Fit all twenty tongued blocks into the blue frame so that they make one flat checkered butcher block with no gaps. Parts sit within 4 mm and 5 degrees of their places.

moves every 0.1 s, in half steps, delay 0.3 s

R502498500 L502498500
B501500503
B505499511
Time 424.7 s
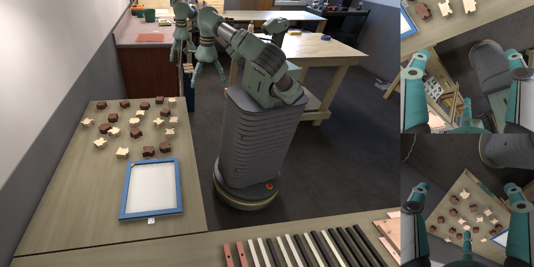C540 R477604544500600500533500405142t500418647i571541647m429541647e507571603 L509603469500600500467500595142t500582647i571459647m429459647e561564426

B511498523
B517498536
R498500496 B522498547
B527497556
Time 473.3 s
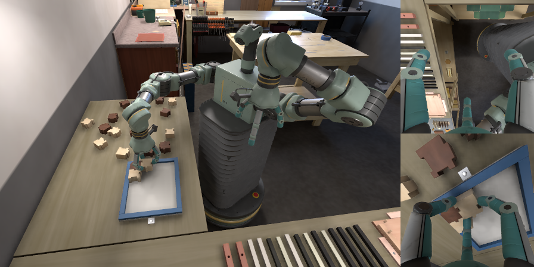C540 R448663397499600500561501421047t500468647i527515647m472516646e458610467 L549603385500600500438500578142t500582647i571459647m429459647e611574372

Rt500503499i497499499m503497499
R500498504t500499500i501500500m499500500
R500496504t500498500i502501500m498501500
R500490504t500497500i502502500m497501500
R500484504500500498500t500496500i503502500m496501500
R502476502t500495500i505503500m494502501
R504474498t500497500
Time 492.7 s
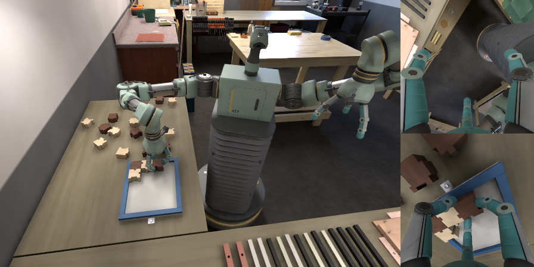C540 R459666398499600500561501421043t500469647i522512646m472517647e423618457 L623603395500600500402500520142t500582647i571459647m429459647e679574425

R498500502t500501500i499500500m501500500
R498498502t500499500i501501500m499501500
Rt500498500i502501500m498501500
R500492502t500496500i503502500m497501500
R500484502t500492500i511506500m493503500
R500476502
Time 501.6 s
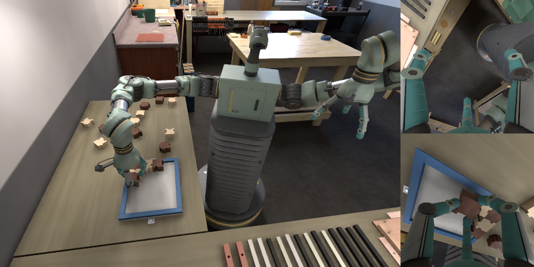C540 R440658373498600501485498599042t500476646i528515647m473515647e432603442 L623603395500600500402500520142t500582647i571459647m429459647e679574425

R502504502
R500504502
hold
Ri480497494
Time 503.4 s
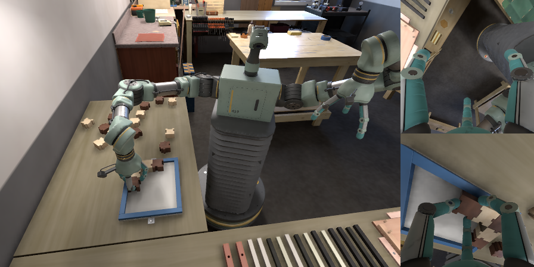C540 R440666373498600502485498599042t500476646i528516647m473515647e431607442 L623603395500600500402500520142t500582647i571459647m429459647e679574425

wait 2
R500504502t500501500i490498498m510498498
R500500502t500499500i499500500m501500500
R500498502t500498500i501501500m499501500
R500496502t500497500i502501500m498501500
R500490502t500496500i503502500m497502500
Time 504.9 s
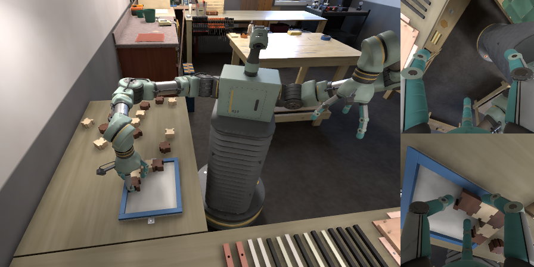C540 R440663373498600501485498599062t500462647i534519647m466520647e432605442 L623603395500600500402500520142t500582647i571459647m429459647e679574425

R500486502
R500474504500502500500
R497468510500508500500
R493468520500520500500
R484478533500536500500
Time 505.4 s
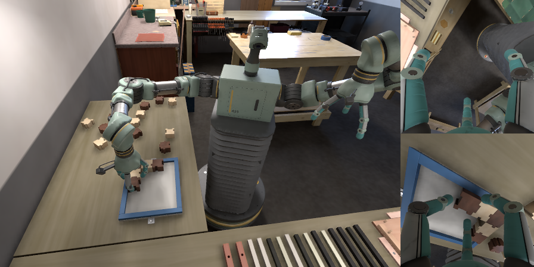C540 R440662373498600501485498599062t500461647i534519647m466520647e432605442 L623603395500600500402500520142t500582647i571459647m429459647e679574425

R475486548500556502500
R468494564498572502500
R463496574498584502500
R461498580498590500500
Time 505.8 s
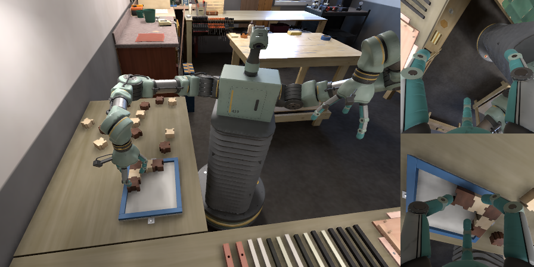C540 R438657376498600502499498600062t500461647i534519647m466520647e431603445 L623603395500600500402500520142t500582647i571459647m429459647e679574425

R459496579500594500500
R458498581500594500500
R458498581500594500500
R460498582498594500500
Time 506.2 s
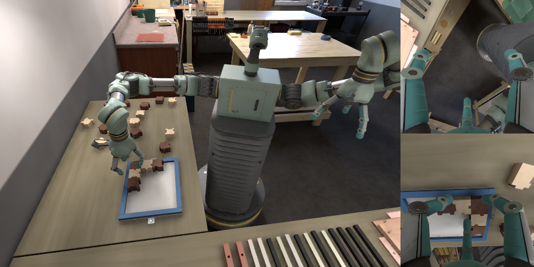C540 R433657387498600501540500592062t500461647i534519647m466520647e425605456 L623603395500600500402500520142t500582647i571459647m429459647e679574425

R461498580498594500500
R461498580498594500500
R463502574500586500500
R467510566500576500500
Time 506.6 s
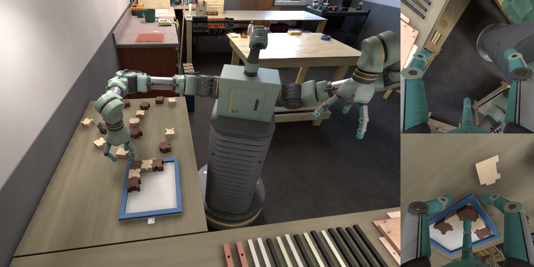C540 R425657402499600501586500551062t500461647i534519647m466520647e420609469 L623603395500600500402500520142t500582647i571459647m429459647e679574425

R477518549500558500500
R484524533500540500500
R493520520500522500500
R497514510
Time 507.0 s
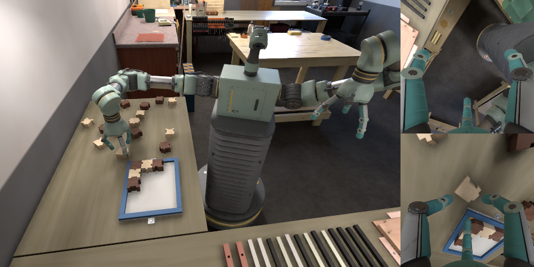C540 R418658414500600500600500504062t500461647i534519647m466520647e417613482 L623603395500600500402500520142t500582647i571459647m429459647e679574425

hold
hold
hold
R502502502
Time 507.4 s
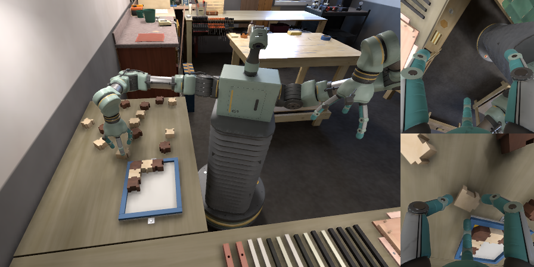C540 R417662417500600500599500490062t500461647i534519647m466520647e417616486 L623603395500600500402500520142t500582647i571459647m429459647e679574425

R500508502
R500520502
R500526500
R502526502
R502518502
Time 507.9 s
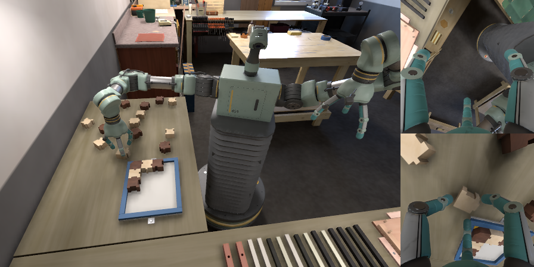C540 R417663417500600500599500490062t500461647i534519647m466520647e417616486 L623603395500600500402500520142t500582647i571459647m429459647e679574425

R502508502
hold
hold
Rt500504500i496498500m504498500
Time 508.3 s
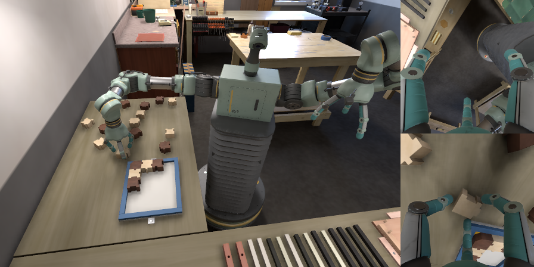C540 R416667417500600500599500490062t500461647i534519647m466520647e417617487 L623603395500600500402500520142t500582647i571459647m429459647e679574425

Rt500512500i489494500m511494500
Rt500512500i489494500m511494500
Rt500512500i489494500m511494500
Rt500502499i495498498m504498498
Rt500506497i489495495m510495495
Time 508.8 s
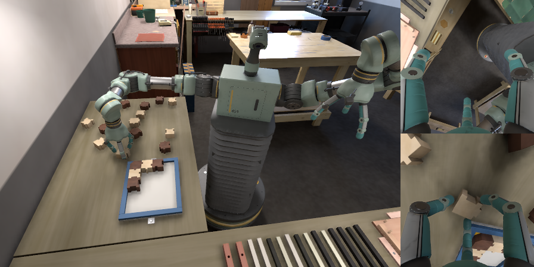C540 R416668417500600500599500490053t500466647i530517647m470518647e417617487 L623603395500600500402500520142t500582647i571459647m429459647e679574425

Rt500510495i484492492m515492493
Rt500511495i483491493m516492493
Rt500511496i484492494m516492494
hold
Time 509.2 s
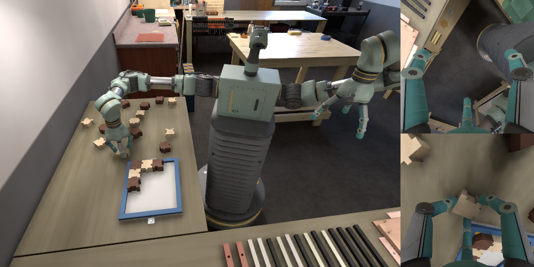C540 R416668417500600500599500490048t500469648i529516648m471516648e417617487 L623603395500600500402500520142t500582647i571459647m429459647e679574425

Rt500510497
hold
hold
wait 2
R504496502
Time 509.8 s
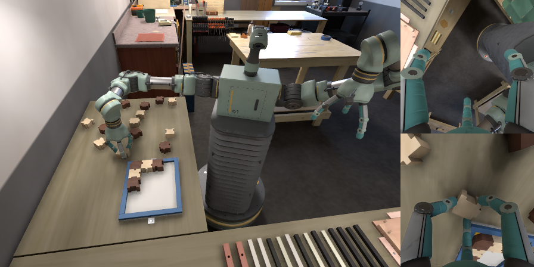C540 R416668417500600500599500490046t500470646i528515647m472515646e417617487 L623603395500600500402500520142t500582647i571459647m429459647e679574425

hold
hold
R502496500i484493494m517493494
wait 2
R502492502
R502486502
R502468502
R502452502500498500500
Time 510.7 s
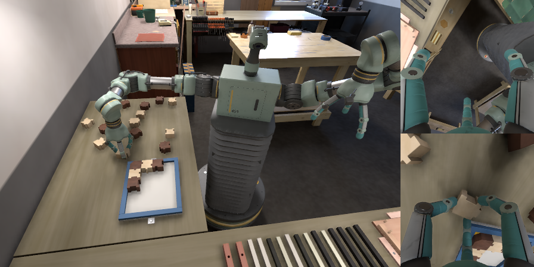C540 R417668417500600500599500490046t500470646i528515647m472516646e417617487 L623603395500600500402500520142t500582647i571459647m429459647e679574425

R506438500500490500500
R512436497500480500500
R524446494500460500500
R535462490500442500500
